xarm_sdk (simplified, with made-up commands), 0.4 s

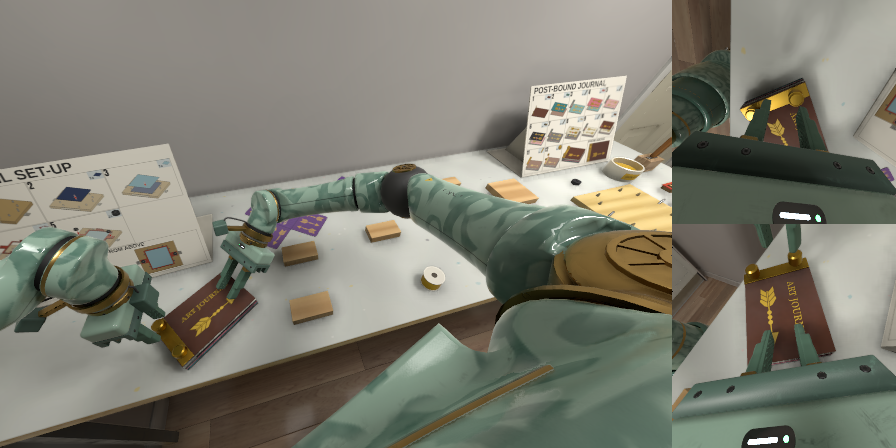R 480 7 42, -24 74 -63, 95 31 1, 30. L 456 141 78, 1 0 -100, 95 -31 0, 36. Base. Head -34 47. Camera 124 -45 538, 56 -38 -73, -57 -83 0
right.set_servo_cartesian([479.6, 6.7, 41.9, 179.5, -51.0, 108.3])
right.set_gripper_position(232)
left.set_servo_cartesian([456.5, 141.1, 77.8, 179.7, -0.3, 71.7])
left.set_gripper_position(282)
base.move(0.0, 0.0, 0.0)
head.move(-34.4, 47.2)

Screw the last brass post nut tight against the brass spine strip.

right.set_servo_cartesian([478.3, 6.1, 29.7, 180.1, -49.8, 107.9])
left.set_servo_cartesian([470.5, 145.5, 77.0, 179.9, 0.0, 116.2])
base.move(0.2, 0.1, 0.0)
